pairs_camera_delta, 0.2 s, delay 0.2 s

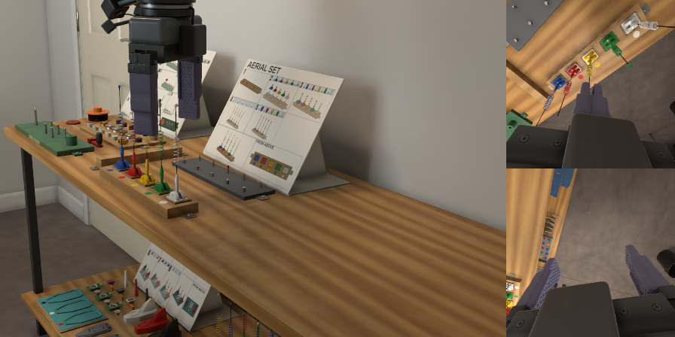R -105 -65 799, -2 96 29, -40 26 -88, 94. L -231 -182 1427, -2 96 29, -26 27 -93, 4. Base. Camera 1268, 2 -96 -29

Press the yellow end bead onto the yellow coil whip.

R: position x=+0 y=+0 z=+0 | L: position x=-3 y=+5 z=+2 rotation rx=+0.0 ry=+0.0 rz=-0.1 grip=-4 | base forward=+0 left=+0 turn_left=+0.0
